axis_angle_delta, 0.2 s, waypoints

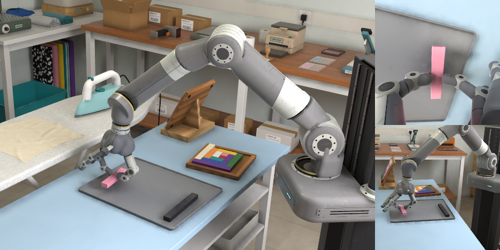R 666 -240 820, 12 -7 -99, 84 -53 14, 17, tips 0 -22 157, 30 112 167, 0 18 160, -30 112 167. Base. Camera 654 1381 1698, -13 -91 -39, -99 12 5

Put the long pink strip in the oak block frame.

position: -1.1 -0.9 2.0; rotation: 0.05 0.03 -1.00 0.5; gripper: 0.2; thumb: 0.0 0.1 -0.1; index: 0.0 -0.1 0.0; middle: 0.0 -0.2 -0.1; ring: 0.0 0.0 0.0
base: 0.0 0.0 0.0
